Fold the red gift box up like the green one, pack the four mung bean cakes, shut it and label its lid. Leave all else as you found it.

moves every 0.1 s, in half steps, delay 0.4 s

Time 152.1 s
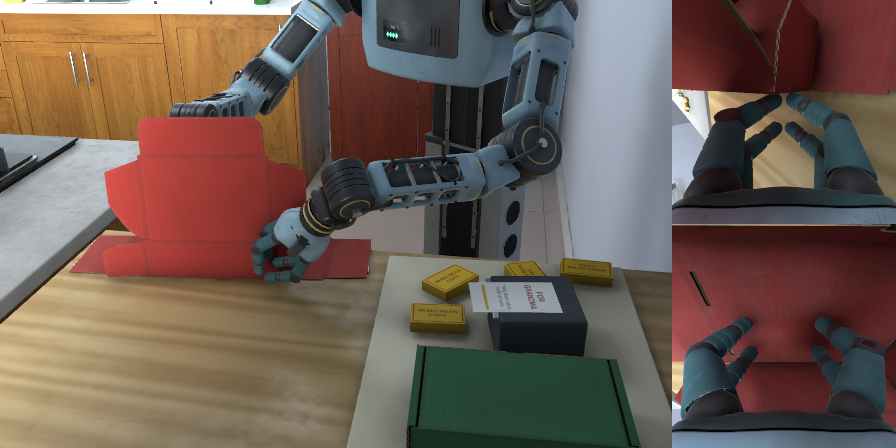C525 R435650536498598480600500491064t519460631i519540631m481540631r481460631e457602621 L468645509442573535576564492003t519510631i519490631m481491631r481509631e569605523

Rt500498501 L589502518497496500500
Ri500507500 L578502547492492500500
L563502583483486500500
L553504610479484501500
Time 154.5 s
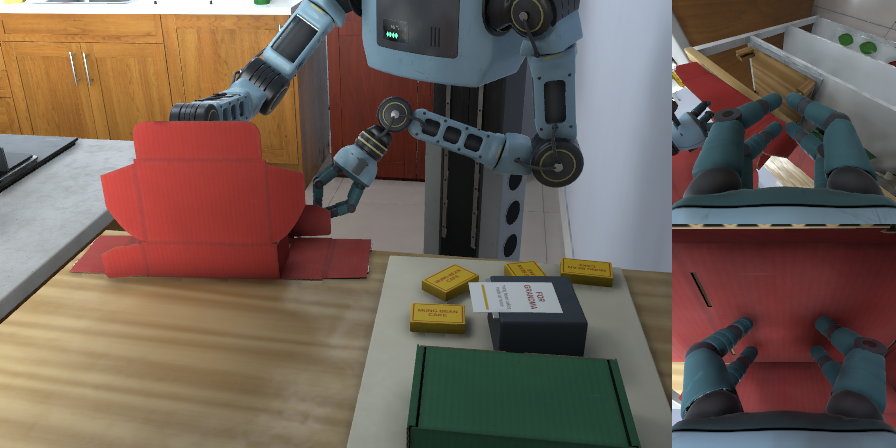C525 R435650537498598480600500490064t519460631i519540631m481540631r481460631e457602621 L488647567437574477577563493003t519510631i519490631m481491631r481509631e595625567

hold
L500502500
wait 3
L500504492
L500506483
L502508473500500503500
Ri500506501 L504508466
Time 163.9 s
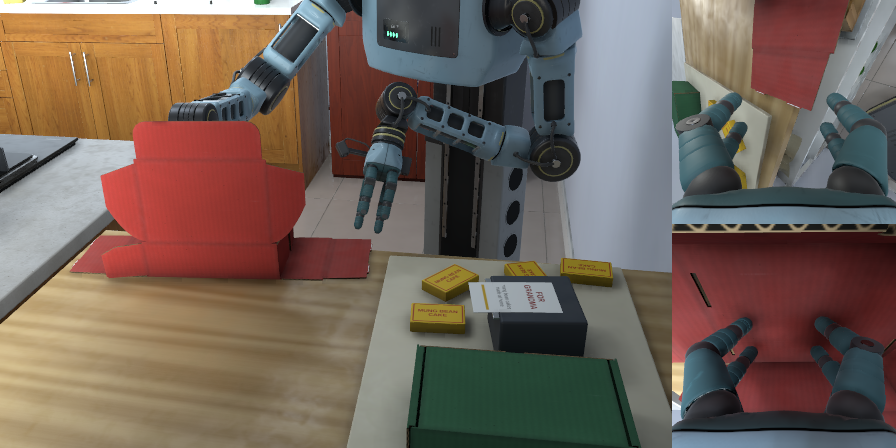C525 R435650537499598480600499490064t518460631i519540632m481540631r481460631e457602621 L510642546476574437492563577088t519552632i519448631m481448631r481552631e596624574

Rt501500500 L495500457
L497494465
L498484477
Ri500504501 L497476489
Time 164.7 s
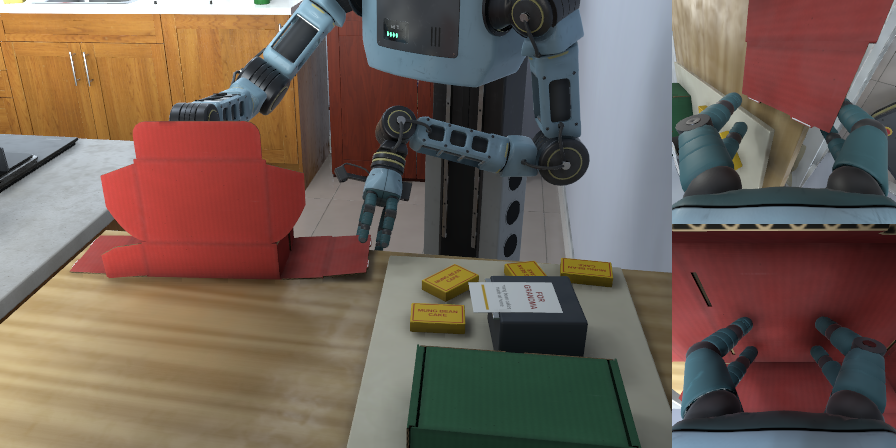C525 R435650537498598480600500490064t519460631i519540631m481540631r481460631e457602621 L509650536476574438493563578089t519553631i519448631m481448631r481552631e597624569

Rt500500499 L469428508501496499500t500498499e434506500
L457426505504494499500
L450430503506494497500t501498500
Rt500500501 L442436503506494497500
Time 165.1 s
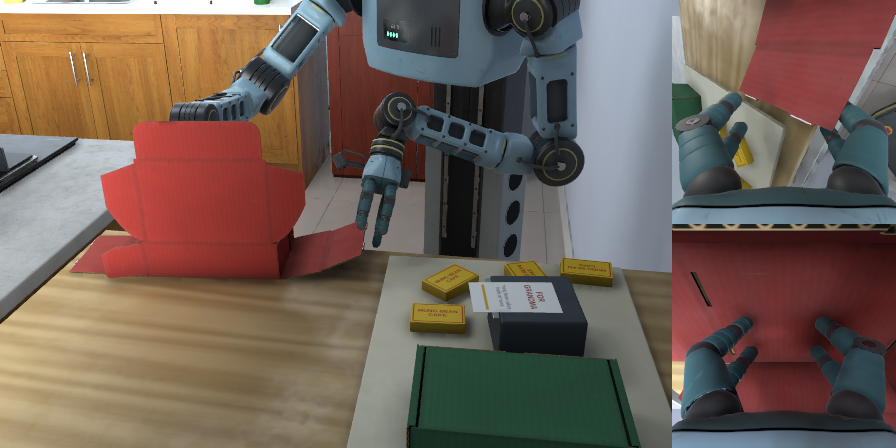C525 R435650537498598480600500491064t519460631i519540631m481540631r481460631e457602621 L509643536476574438493563577089t518553631i519448631m481448631r481552631e594625569

Ri500503501 L436444503506492497500e397484496
L446460502e420484488
L467478501e454490489
Lt501500500e485496495
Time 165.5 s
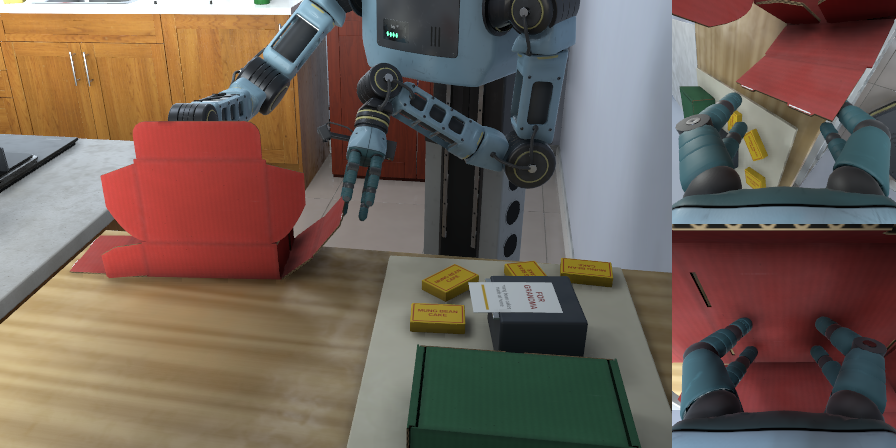C525 R435650537499598480600499491064t519460630i519541631m481540631r481460631e457601621 L502630537478576438491561578087t518552630i519448631m481448631r481552631e580626570

Lt500501500
hold
Lt500498500i500502500m500502500r500499500
Ri500503501 L494504500t500487500i500512500m500512500r500488500
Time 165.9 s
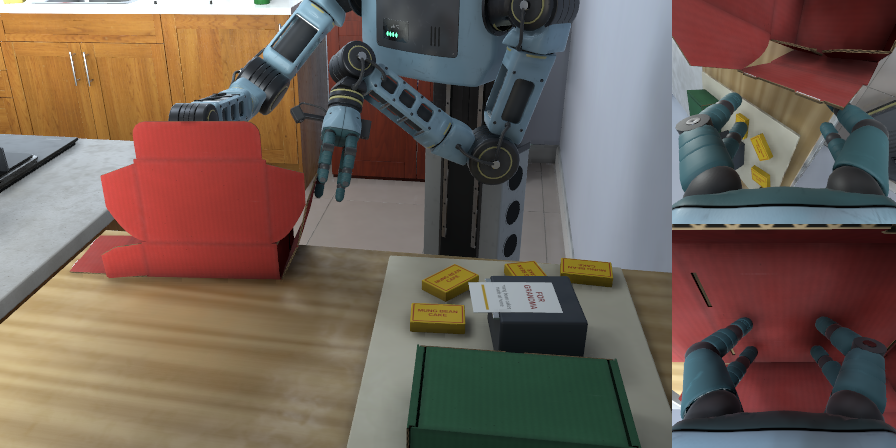C525 R435650537498598480600500490064t519460631i519541631m481540631r481460631e458602621 L493622538482578440489560580086t519551631i519448631m481448631r481552631e566623569

L489508500499502501500
L482512498497504503500t500487500i500512500m500512500r500489500
Rt500500501 L479514498497504503500t500488500i500512500m500512500r500489500e501502507
L477516499497504503500t500495500i500505500m500505500r500490500e500500511
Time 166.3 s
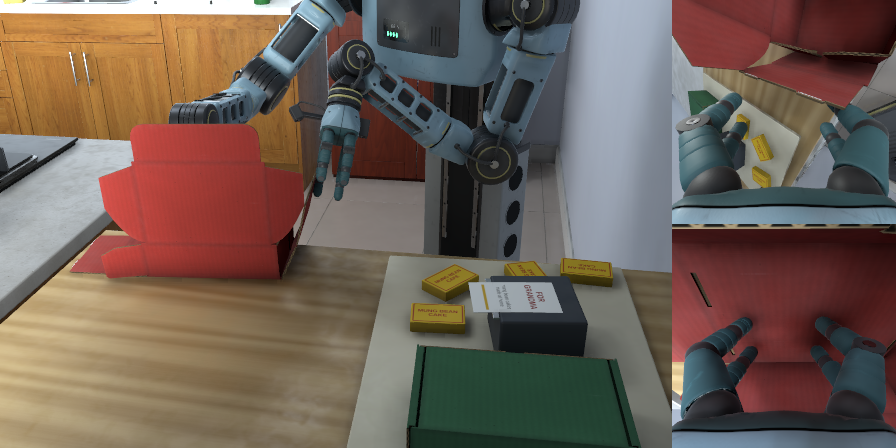C525 R435650537498598480600500490064t519460631i519540631m481540631r481460631e457601621 L493622538481577439489560580087t518552631i519448631m481448631r481552631e565623568

L477516499496504501500t500495500i500505500m500505500r500495500
Rt500501501 L477516499496504501500t501500500i500501500m500501500r500499500
L479516498t500495500i500508499m500508499r500494499
L480516497499502501500t500490498i500516497m500516497r500485497
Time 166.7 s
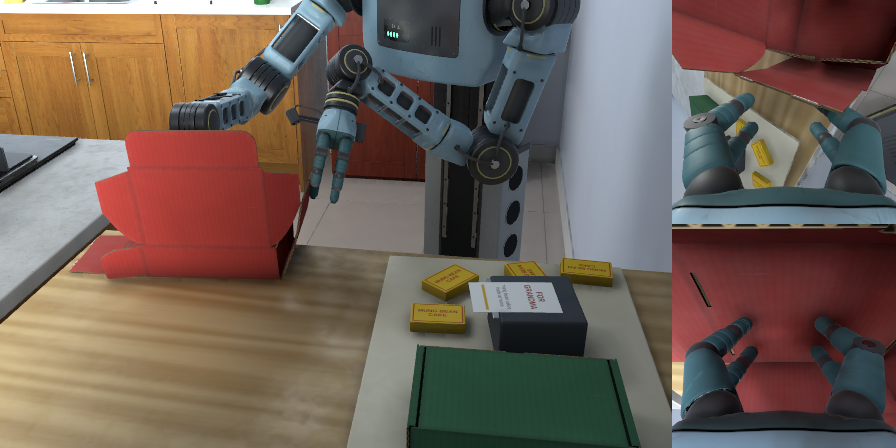C525 R435650537498598480600500490064t519459631i519540631m481540631r481460631e458602621 L491624538479576439491561579059t518537631i519462631m481461631r481539631e565623569

Rt500501500 L482516498499502501500t500486497i500521495m500521495r500480495
L483516497t500503501i500498501m500498501r500502501
L486516497t501508502i500491502m500491502r500509502
Rt500501500 L486516497t501512503
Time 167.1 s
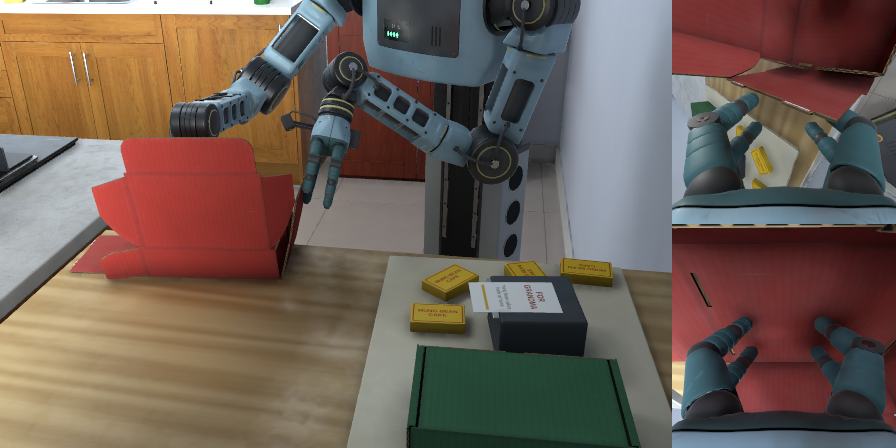C525 R435650537498598480600501490064t519459632i519540631m481540631r481460631e458602621 L487626537477575438493562578047t518531631i519468631m481468631r481532631e565623569

L487516498t501508501
Rt500502500 L486514497500502497500t500506500
L486512497499508493500t500504500
L483506494498520483500t500502500i500499500
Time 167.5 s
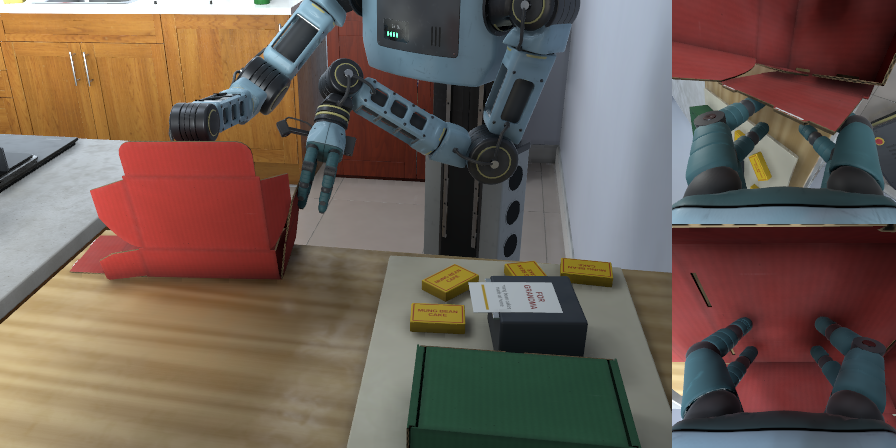C525 R435650537498598480600500490064t519460631i519540631m481540631r481460631e458602621 L485629537476574438493563578041t518529631i519473631m481472631r481528631e565623569

L482500493496534473500i500502500m500502500r500498500
L479496492497542465500t500495499i500508499m500507499r500493499
L478494491495546460500t500490498i500514497m500513497r500487497
L478496491497548459500t500488498i500516497m500514497r500485497
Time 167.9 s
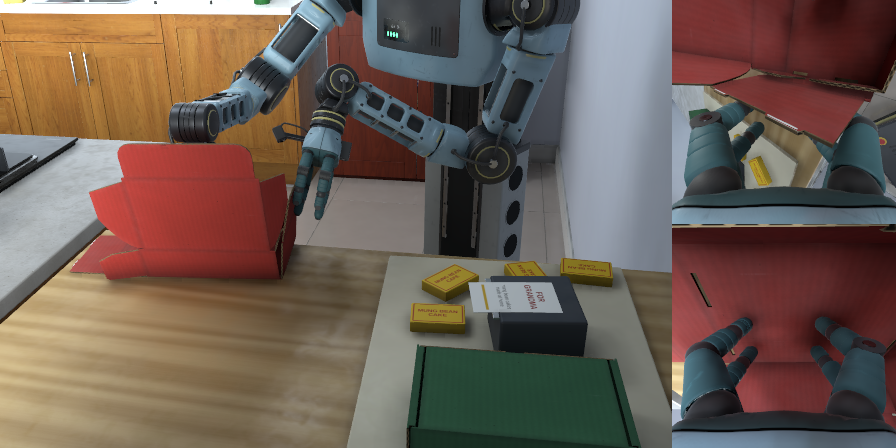C525 R435650537498598480600500490064t518460631i519540631m481540631r481460631e457602621 L483631536476575438497563578051t519535631i519468631m481469631r481531631e565623569

L478496494497548459500t500500501i500496501m500494501r500505501
L476500495497550459500t500504501i500490502r500510502
L475504497495550460500i500487502
Ri500503502 L473506498497550462500i500487502
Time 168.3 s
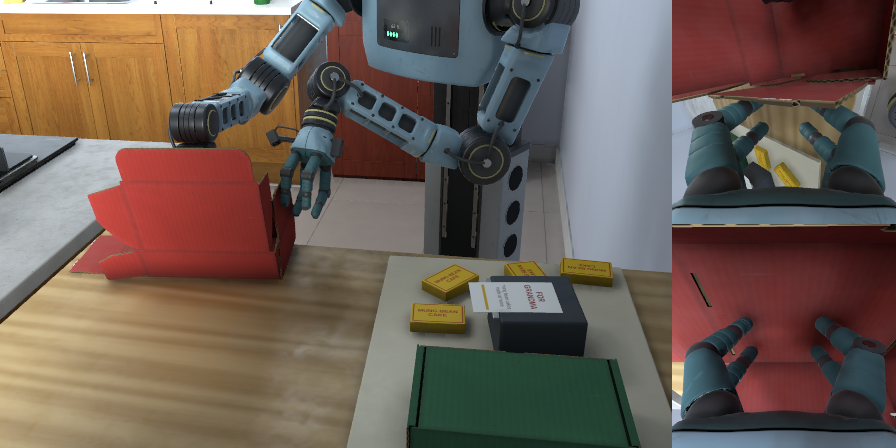C525 R435650537498598480600500490064t518460631i519540631m481540631r481460631e457602621 L480630535477578442529562572039t519529630i519474630m481477630r481524630e561621564

L473508498497548462500t500501500i500487501m500498500
L476510498497548459500
L479514498497548459500i500492500
Rt500501501 L482516501497548459500
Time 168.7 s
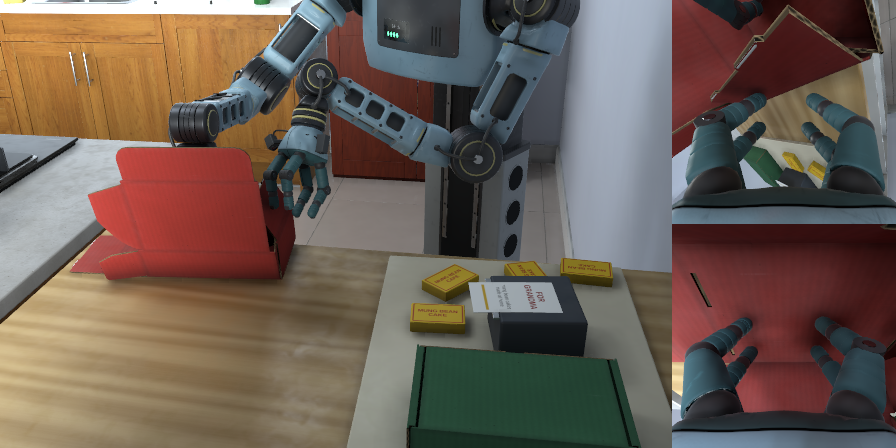C525 R435650537498598480600500490064t518460631i519540631m481540631r481460631e457602621 L476630534480582446563553557042t519531631i519473631m481470631r481530631e556618559

Ri500502501 L482518501497548462500i500498501
L482522504497548462500i500501501
L482526504498548460500i500503501
Ri500503500 L486526505498538466500i500505501
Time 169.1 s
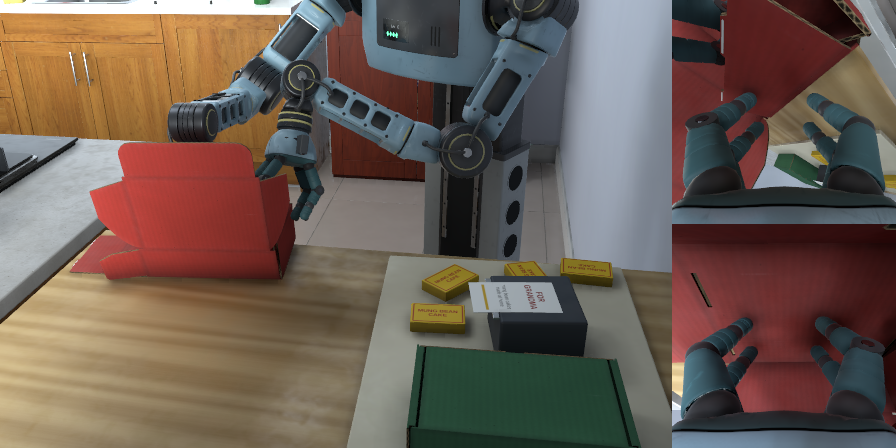C525 R435650537499598480600499490064t518460631i519541632m481540631r481460631e457601621 L472632534486585449588535534052t519531631i519463631m481469631r481531631e550615554

Rt500502500 L491524503501524477500i500507501
Li500510501
Rt500503500 Li500512501
Li500514501
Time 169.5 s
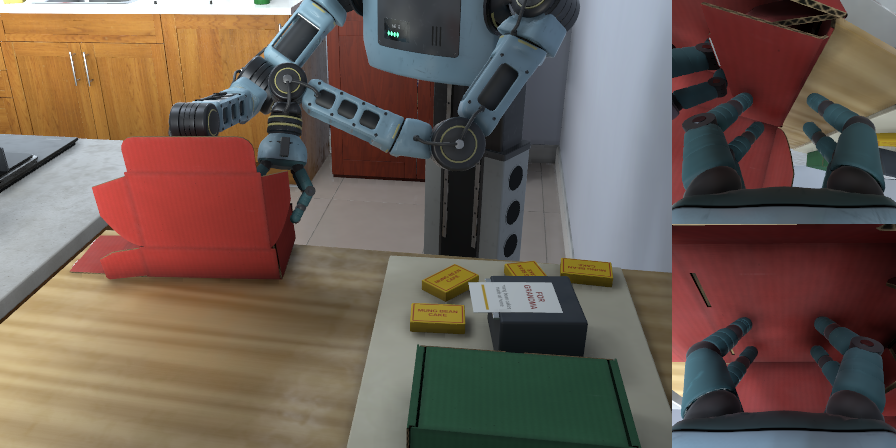C525 R435650537498598480600500490064t518459632i519539632m481540631r481460631e457601621 L470633534489586450598518510055t519531631i519460631m481469631r481531631e546611550

Li500516501
L504520502500492497500i500517500
L508512500503478509500i500518500
L513504499504464518500i500520499
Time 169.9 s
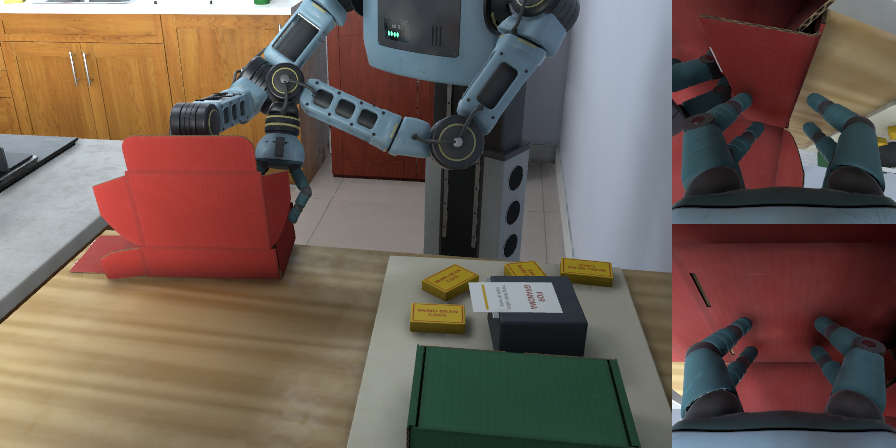C525 R435650537498598480600500490064t518459631i519540631m481540631r481460631e458602621 L469633534489586451599513500056t519531631i519459631m481469631r481531631e545610549

Ri500503501 L517496495502458526500i500521499
L520492495504454530500i500519498
L521490496504454533500
Rt501501500i500501501 L520490498504454533500i500507499
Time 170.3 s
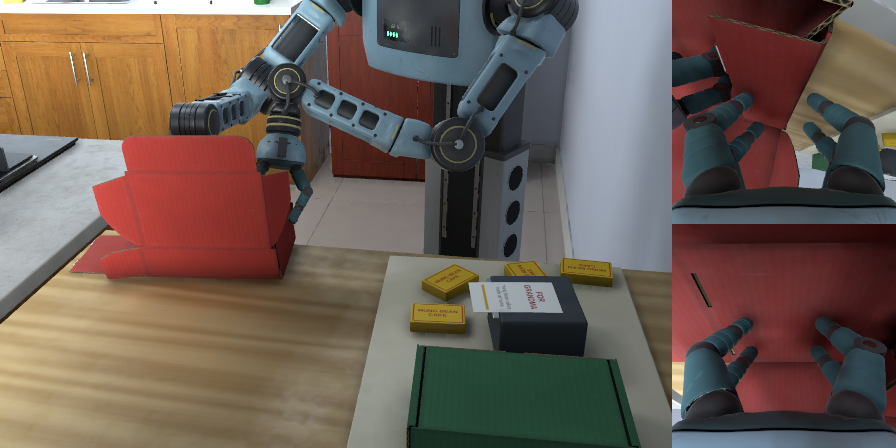C525 R435650537498598480600500490064t518460631i519540631m481540631r481460631e457602621 L469634535488586451598517505054t519531631i519461631m481469631r481531631e546611550

L518490499503454535500i500501500
L514494500502462528500i500497500
L510496499501476518500i500494501
L504498499500488508500i500492501
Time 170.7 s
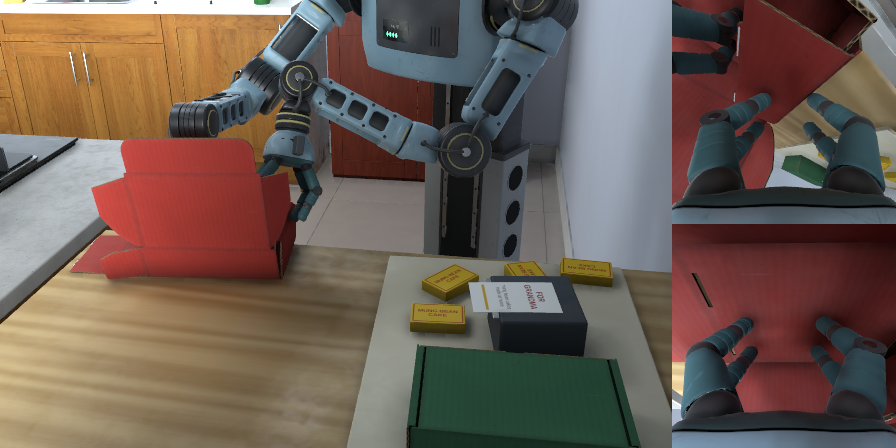C525 R435650537498598480600500490064t518461631i519541631m481540631r481460631e457602621 L472632534485585450587536534036t519532631i519480630m481469631r481531631e550614553

Rt500501501 Li500492501
Ri500501502 L500502500500500500500i500492500
L497502500500504497500i500494500
L493504498499516487500
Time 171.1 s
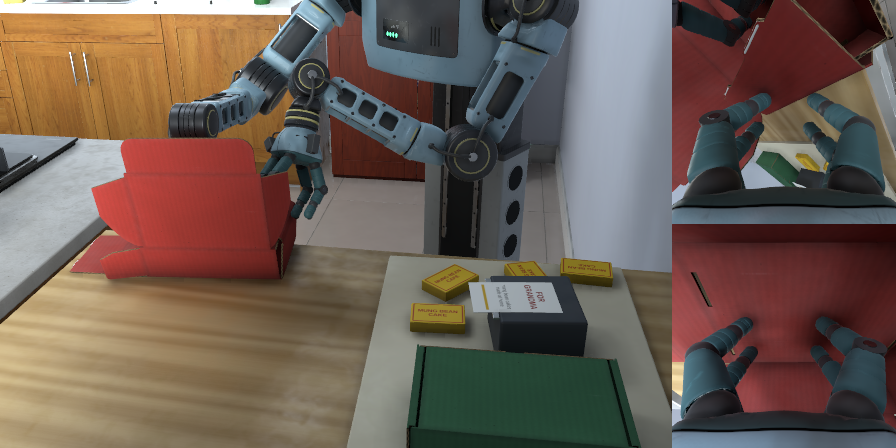C525 R435650537498598480600500491064t519460631i519541631m481540631r481460631e457602621 L475630534482583448572548551038t519532631i519478630m481469631r481531631e553617557

Ri500501501 L486508494498528477500i500497500
L483510494496540470500
L483514497497544465500
L483516500495544463500i500498501
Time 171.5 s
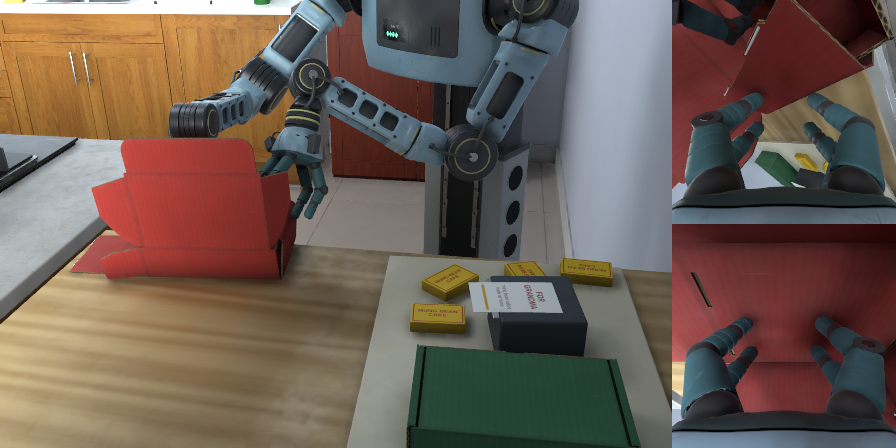C525 R435650537498598480600500491064t519460631i519540631m481540631r481460631e457602621 L474630534482583448572548550045t519532631i519470631m481469631r481531631e553617557

L482518501495544463500
L483520502497544465500i500500501
L483522502498544463500i500501500
Rt500501500i500500501 L489520503498536469500
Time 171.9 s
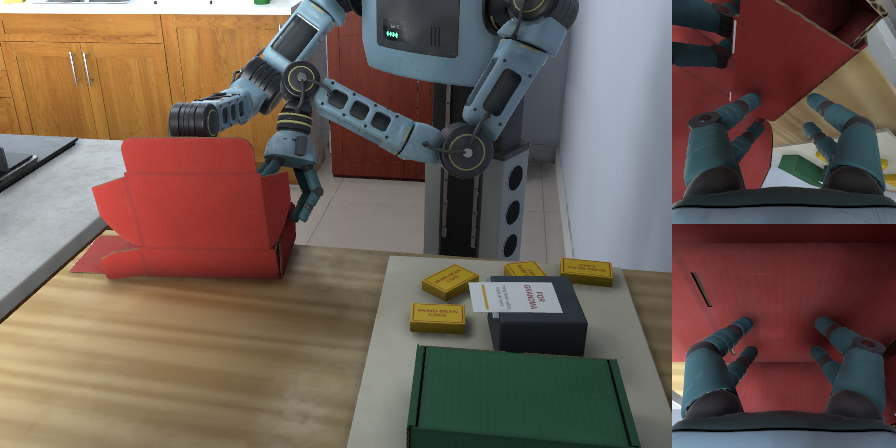C525 R435650537498598480600500490064t519460631i519540631m481540631r481460631e457602621 L472632533485585449589533530048t519532631i519468631m481469631r481531631e550615554

L493518501i500503500
Li500505501
Ri500501501
Li500507501
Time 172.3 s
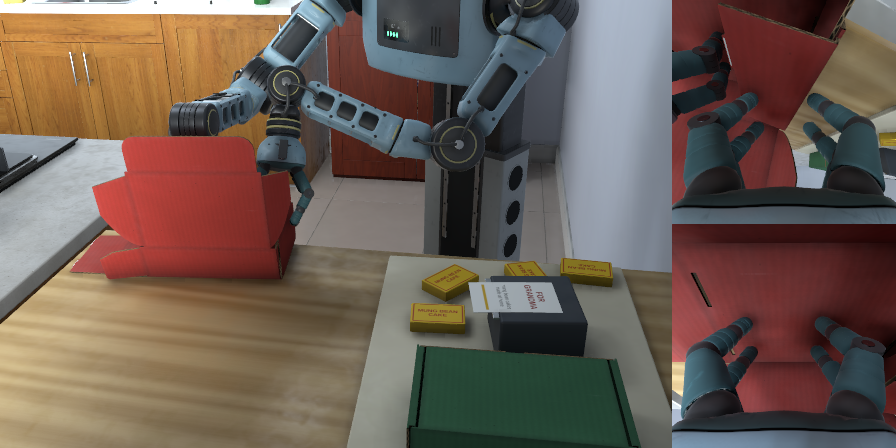C525 R435650537498598480600500490064t519460631i519540631m481540631r481460631e457601621 L469634533490586450599514505050t519532631i519465631m481469631r481531631e546611550

Li500508501
L504512502501492501500i500509501
L508504503503476511500i500509501
L513496502504464521500i500510501
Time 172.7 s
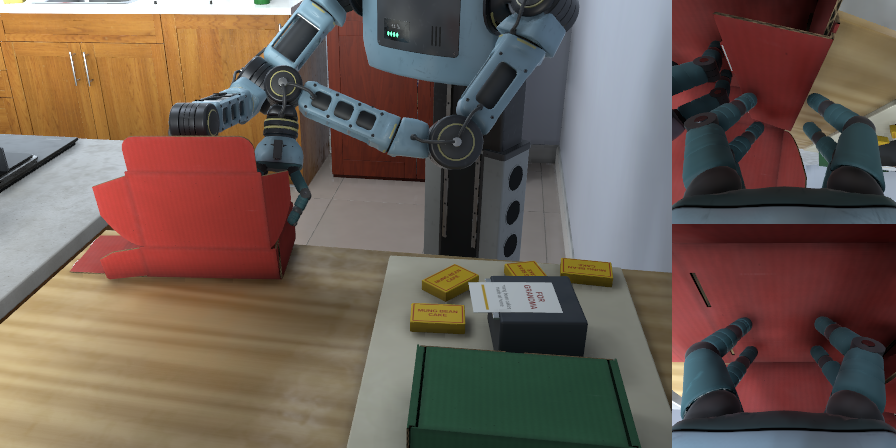C525 R435650537498598480600500490064t519459631i519540631m481540631r481460631e457601621 L468634533490586450599511499051t519532631i519464631m481469631r481531631e545610549

Rt500502501 L517490500504456530500i500511500
L518486499504454533500
L518488499503454535500
L518488499503454535500i500503499
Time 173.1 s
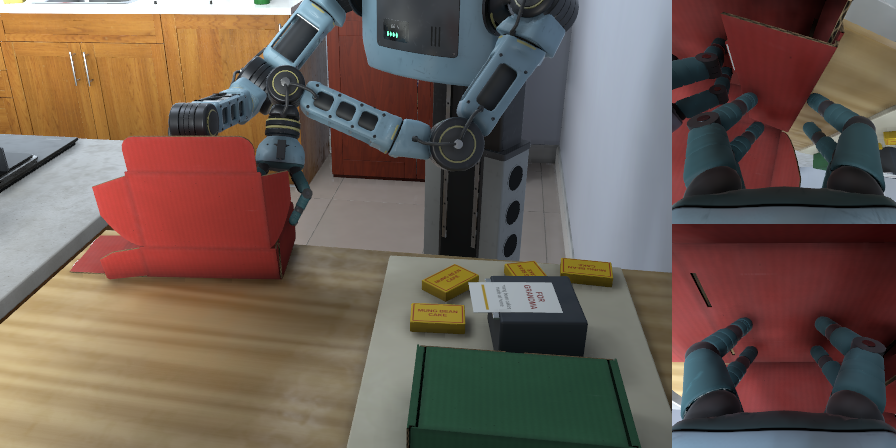C525 R435650537498598480600500490064t518460631i519540631m481540631r481460631e457602621 L469634534489586451598516507050t519532631i519466632m481469631r481531631e546611550

Rt500501500 L518490499503454535500i500501499
L514492500504462530500i500499499
L508496500502476520500i500496500
L504498499501488510500t500499500i500494500
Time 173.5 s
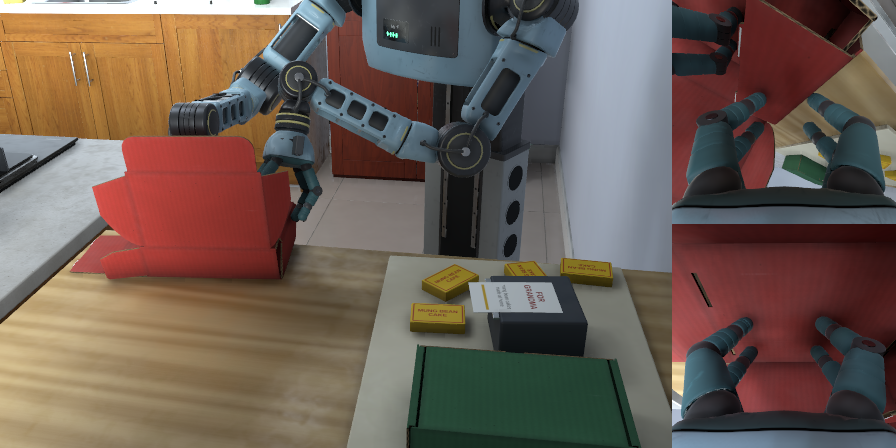C525 R435650537498598480600500490064t518460631i519541631m481540631r481460631e457602621 L472632534485585450587535534042t519532631i519474632m481469631r481531631e549614554

hold
Ri500500501 L499500499499500499500i500496500
Ri500499500 L497502500499504496500
L493504498497514489500
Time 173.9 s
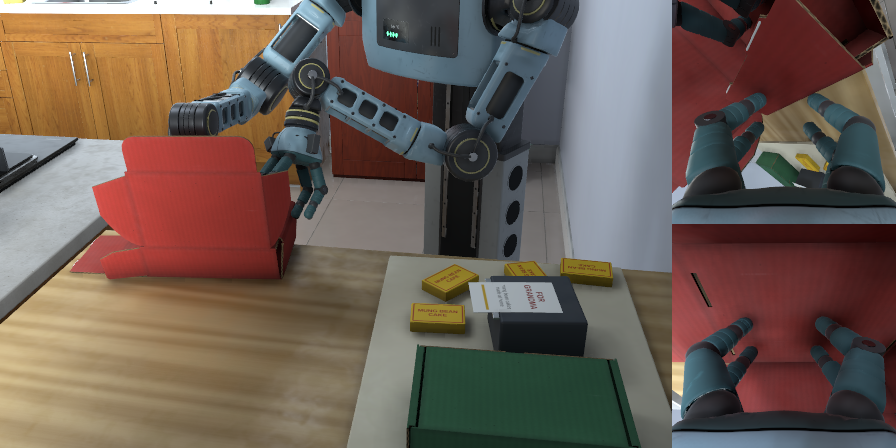C525 R435650537498598480600500490064t518460631i519540631m481540631r481460631e457602621 L475630534482583448572548551043t519532631i519473631m481469631r481531631e553617557

L487508495496528479500
L483510494496538470500
L482514495497544465500
L482514498497544465500
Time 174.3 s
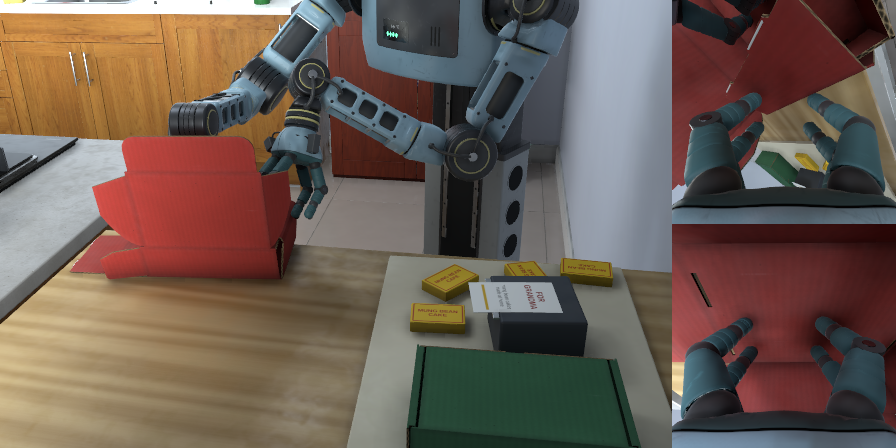C525 R435650537498598480600500490064t518460631i519540631m481540631r481460631e457602621 L474630534482583448572547550047t519532631i519469631m481469631r481531631e553617557

Rt501501501 L483516502497544465500
L483518502497544465500
Ri500499502 L484520504498546463500
L489518503498536472500
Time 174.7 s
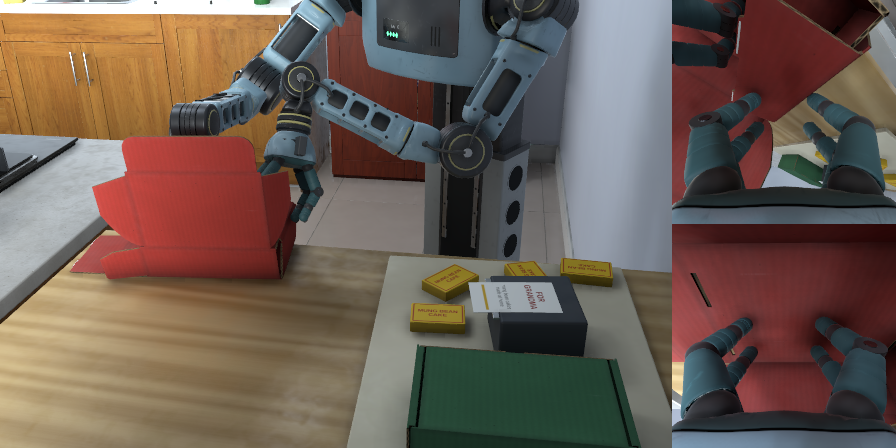C525 R435650537498598480600500490064t518460631i519540630m481540631r481460631e458602621 L472632533485585449587536534047t519531631i519468631m481469631r481531631e550615554

Rt500502500 L493514501499520482500i500502501
hold
Li500504501
hold
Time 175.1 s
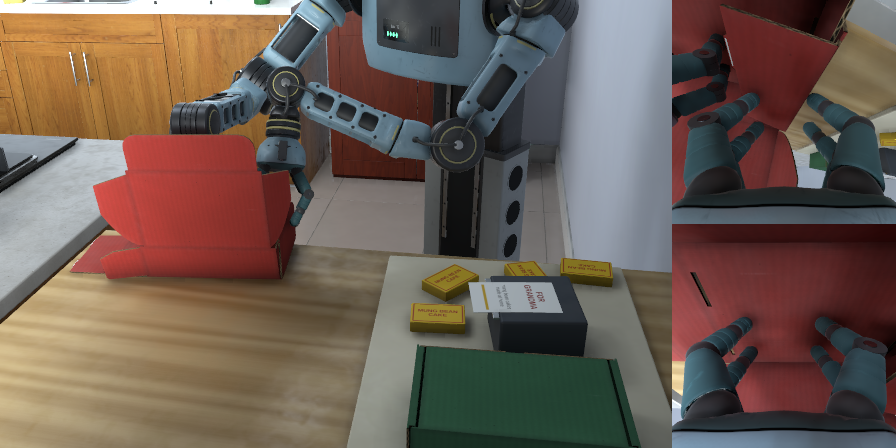C525 R435650537497598480600501491064t519459631i519540631m481540631r481460631e458602621 L469635533491586450599513504049t519531631i519467631m481469631r481531631e546611551

Lt500499500i500503501m500501500r500498500
L501516501497504494500t500495500i500505500m500505500r500495500
L503524503496508490500
L504532504495512486500t500495500m500505500r500494500
L506538503492514483500t500500499i500505500m500505500r500494500
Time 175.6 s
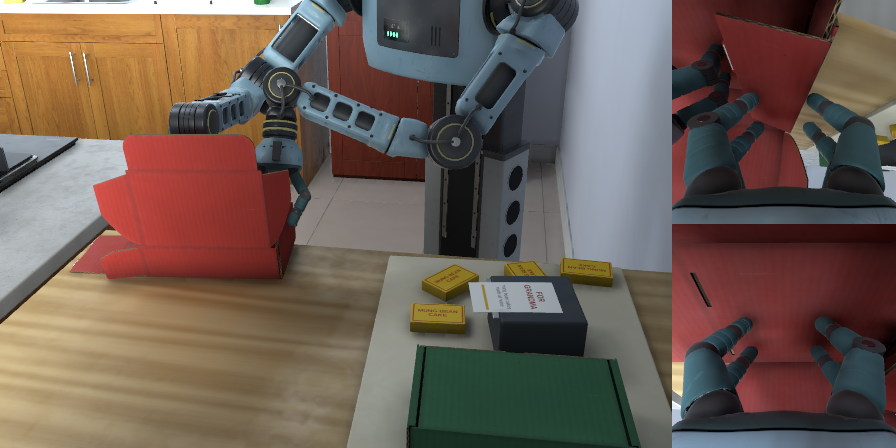C525 R435650537498598480600500491064t519460631i519540631m481540631r481460631e457601621 L468635534491587451600509499049t519531631i519466631m481469631r481531631e545610550

Ri500500501 L507542502490510484500t500501500i500505501m500505500r500494500
L508544500489506486500i500501501m500505500r500494500
R496504498500500500500t500503501 L496502498501500499500i500501502m500505500r500494500
L493502498501500499500i500502502m500505500r500494500
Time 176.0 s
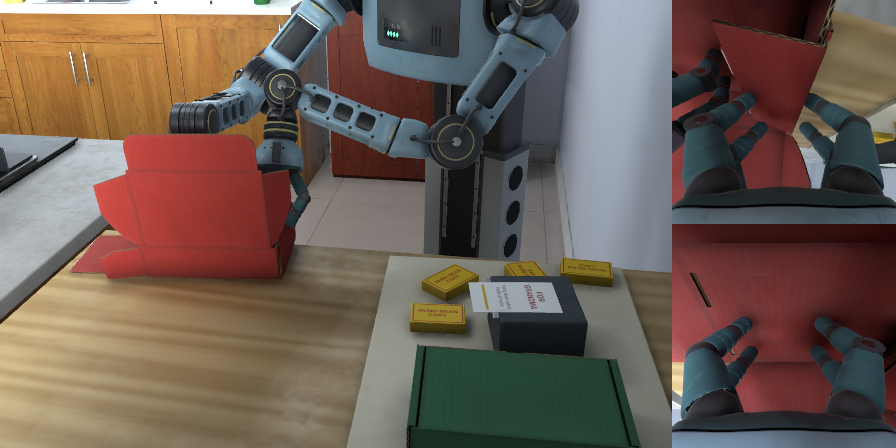C525 R435650537498598480600500491064t519459631i519540631m481540631r481460631e457601621 L468636534491586449600507495048t519527631i519463630m481473631r481527631e545610550

Rt500504500i500501501 Li500503502m500505500r500494500
R500504500t500502500 Lm500505500r500498499
Lm500505500r500498499
Lm500505500
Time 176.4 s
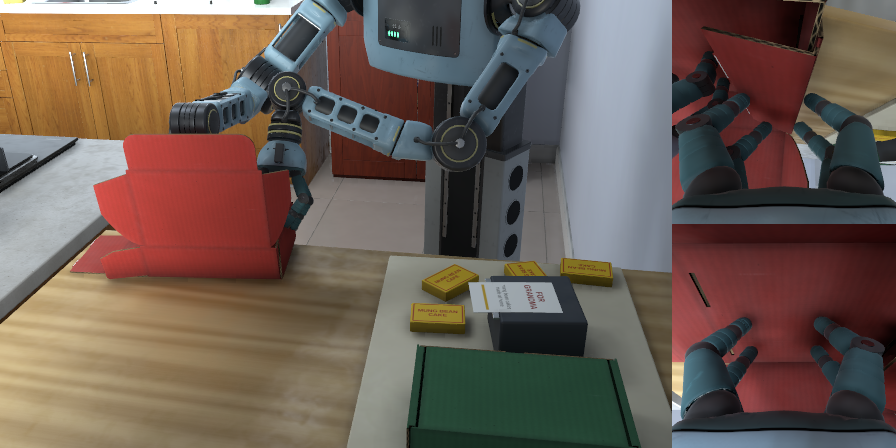C525 R435650537498598480600500490064t519460631i519540632m481540631r481460631e458601621 L469636534488584447599508492054t519529631i519459630m481479631r481519632e547611549

Rt500499500i500498500 Lm500505500e496482470
L500504500m500505500e490460435
Lm500505500e485440412
Rt500499500i500498499 Lm500505500e482424409
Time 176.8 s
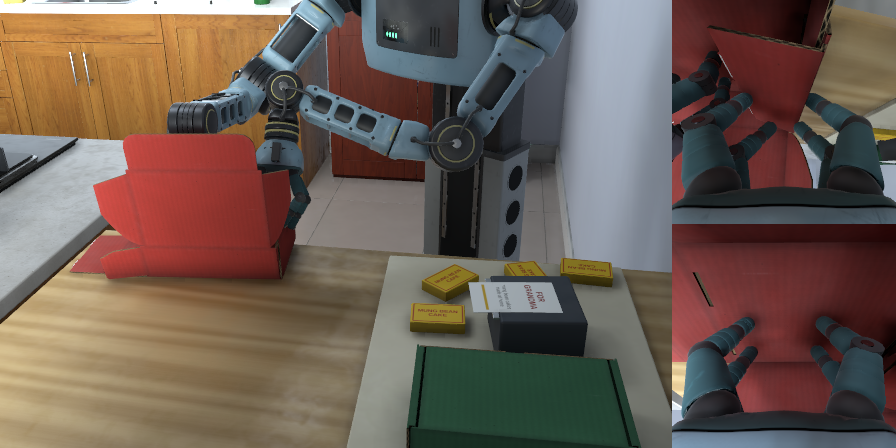C525 R435650537498598480600500490063t519462631i519541632m481540631r481460631e457601621 L468636534489584447599507491053t519529631i519460631m481484631r481520632e546611549

Rt500499500 Lm500505500e479414417
Lm500505500e476404429
Rt500498500 Lt500492498i500512499m500509495r500489496e473396440
L504506499t500483495i500526496m500520488r500476490e469386453
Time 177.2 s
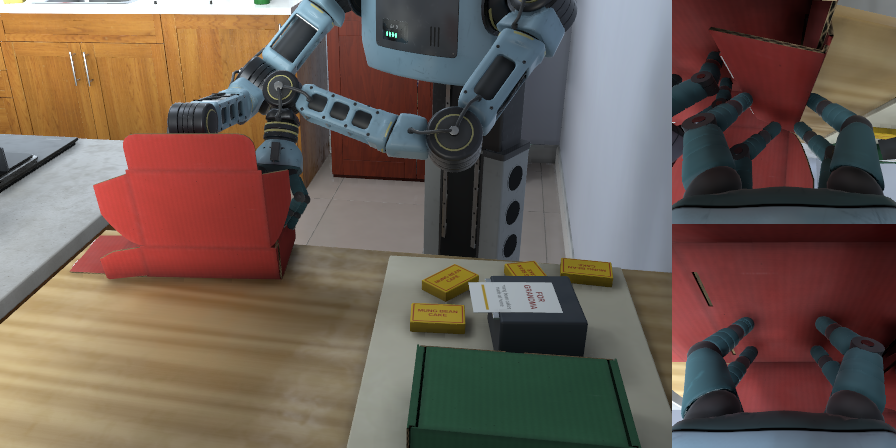C525 R435650537498598480600500491063t519461631i519541632m481540631r481460631e457601621 L468636534489583446599507491054t519530631i519460631m481490631r481520631e545605540

Lt500476491i500539489m500528479r500466481e467382468
Li500538489m500522483e464378485
Lt500481493m500519487r500469483e463380502
R501506501i500501500 L503502500504496496500t500491498i500515498m500508496r500485494e471402511
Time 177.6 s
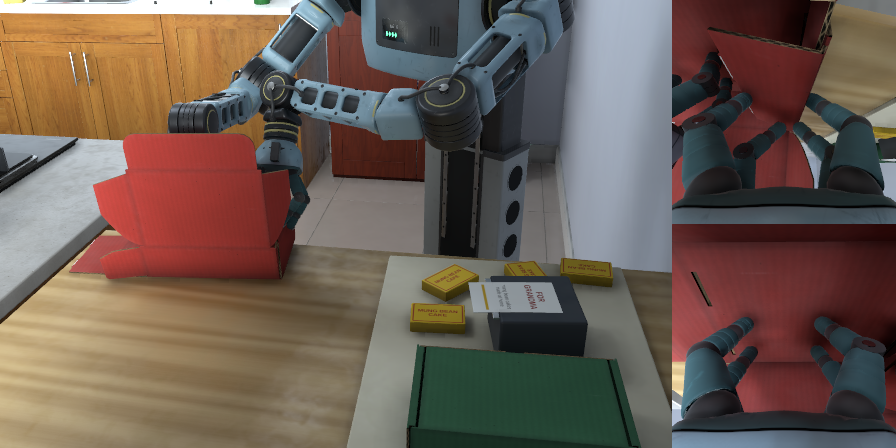C525 R435650536498598480600500490062t519461631i519540631m481540631r481460631e457601621 L468636534489583445599507490053t519529631i519459631m481495631r481519631e540589527

R501510501i500502501e501502499 L504496502507490496500t500501500i500496501m500498501r500501500e483442511
R501512501 L507492502510482499500t500503500i500493501m500496501r500503500
R501514501t499501500i500502501 L510486502510476507500t500505500i500492501m500495501r500504500
Ri500503501 L514482500508468517500t500510501i500489501m500482504r500513500
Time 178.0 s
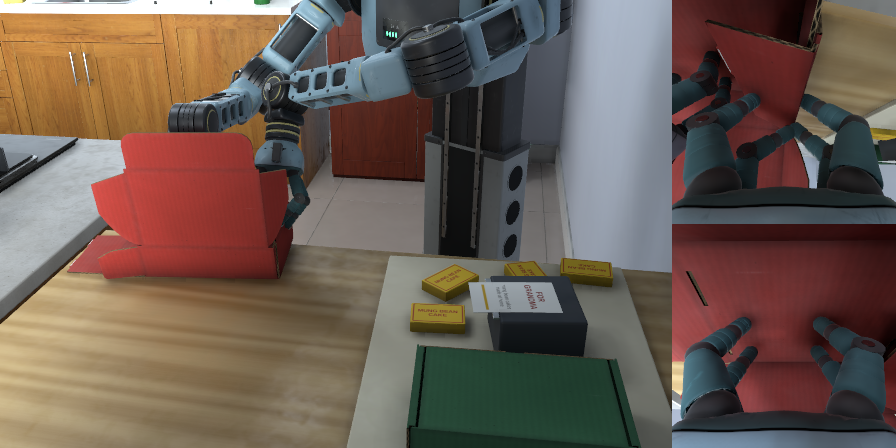C525 R435650536498598480600500491063t519459631i519538631m481540631r481460631e457601621 L468636534488583446599508491038t519522629i519468630m481506624r481514630e535568523

Rt500502500 L518480499506462527500i500489500m500471505r500513500
L524482496506458533500i500491500m500472505r500512500
Ri500503501 L527486496505454537500t500501501i500493500m500480503
L528488498505454537500i500497500m500489501e529500475
